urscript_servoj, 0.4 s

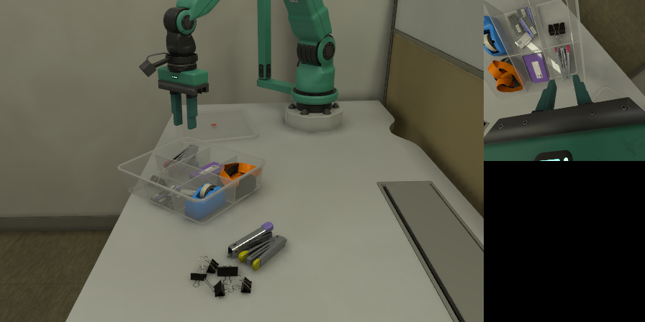R joints 2 23 104 51 -12, 460 -17 124, 5 0 -100, 16 -99 1, 33. Camera 998 750 456, -62 -66 -43, -72 69 -3
servoj([0.0360, 0.3979, 1.8090, 0.8847, -0.2019])
rq_move(179)

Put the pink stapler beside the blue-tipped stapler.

servoj([0.0368, 0.0611, 2.1642, 0.6053, -0.2019])
